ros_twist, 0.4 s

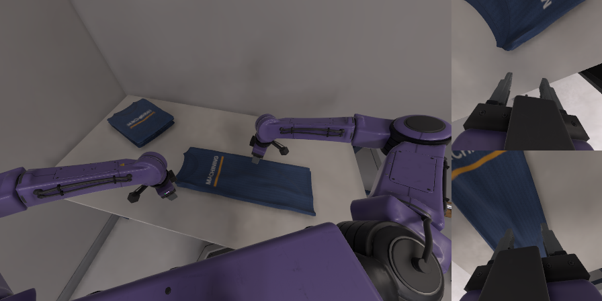R 470 -258 947, 12 -4 -99, 77 -63 12, 58. L 400 139 949, 10 3 -99, -93 -34 -11, 59. Base. Head -14 54. Camera 121 -18 1537, 56 -14 -81, -25 -97 0

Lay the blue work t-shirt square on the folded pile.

right_twist: {linear: {x: 0.054, y: 0.015, z: -0.023}, angular: {x: 0.04, y: 0.04, z: -0.69}}
right_gripper: {position: 0.060}
left_twist: {linear: {x: -0.007, y: -0.201, z: -0.006}, angular: {x: -0.03, y: 0.05, z: 0.37}}
left_gripper: {position: 0.059}
cmd_vel: {linear: {x: 0.000, y: 0.000}, angular: {z: 0.000}}
head: {pan: 0.00, tilt: 0.00}
